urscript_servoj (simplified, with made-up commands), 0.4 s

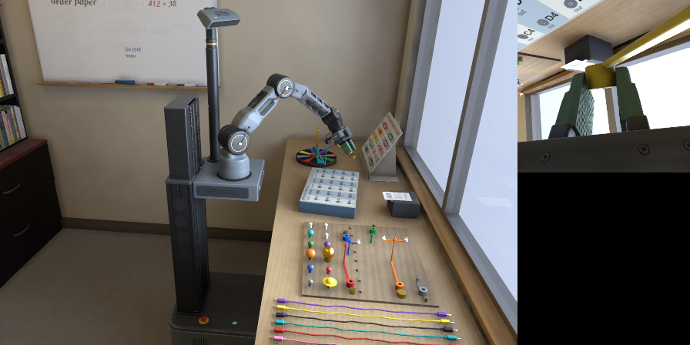R joints -34 40 87 -53 50 -77, 591 222 193, 54 -37 -76, 57 83 0, 25. Torso joints 573. Base. Camera 348 -1697 896, -9 91 -40, 99 11 1
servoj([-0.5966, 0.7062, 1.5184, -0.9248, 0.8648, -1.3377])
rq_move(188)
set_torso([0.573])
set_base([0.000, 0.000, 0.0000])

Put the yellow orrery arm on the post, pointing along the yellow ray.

servoj([-0.7855, 0.7128, 1.4363, -0.8952, 0.8700, -1.4327])
rq_move(255)
